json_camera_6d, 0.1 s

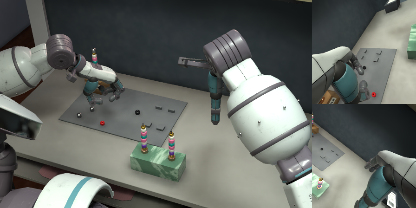R 171 -7 1250, 3 79 61, 26 -60 76, 119, tips 21 -14 152, 30 130 154, 6 130 155. L -170 -6 1581, 4 79 62, -91 28 -31, 8, tips 24 -38 133, 26 -78 135, 9 -54 93. Base. Camera 1071, -3 -79 -61
{"right": {"position": [0.171, -0.007, 1.250], "rotation": [-0.964, -0.142, 0.223, 0.263, -0.598, 0.757], "gripper": 0.119, "thumb": [0.021, -0.014, 0.152], "index": [0.030, 0.130, 0.154], "middle": [0.006, 0.130, 0.155]}, "left": {"position": [-0.170, -0.006, 1.581], "rotation": [0.418, 0.548, -0.725, -0.908, 0.284, -0.308], "gripper": 0.008, "thumb": [0.024, -0.038, 0.133], "index": [0.026, -0.078, 0.135], "middle": [0.009, -0.054, 0.093]}, "base": [0.000, 0.000, 0.000]}

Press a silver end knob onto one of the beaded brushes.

{"right": {"position": [0.171, -0.008, 1.250], "rotation": [-0.964, -0.141, 0.224, 0.263, -0.598, 0.757], "gripper": 0.119, "thumb": [0.021, -0.014, 0.152], "index": [0.030, 0.130, 0.154], "middle": [0.006, 0.130, 0.155]}, "left": {"position": [-0.200, -0.012, 1.629], "rotation": [0.370, 0.562, -0.740, -0.928, 0.255, -0.270], "gripper": 0.008, "thumb": [0.024, -0.038, 0.133], "index": [0.026, -0.078, 0.135], "middle": [0.009, -0.054, 0.092]}, "base": [0.000, 0.000, 0.000]}
